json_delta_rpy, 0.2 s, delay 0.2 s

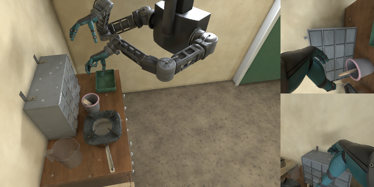R 583 -172 441, 50 42 -76, 84 -44 31, 96, tips 15 -12 123, 21 106 124, 4 106 125, -13 107 122. L 589 -128 239, 66 50 -56, -62 78 -3, 70, tips 15 -4 125, 24 -89 125, 7 -89 126, -10 -40 66. Base. Camera 951 626 958, -46 -47 -75, -72 70 0

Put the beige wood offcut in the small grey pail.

{"done": true}
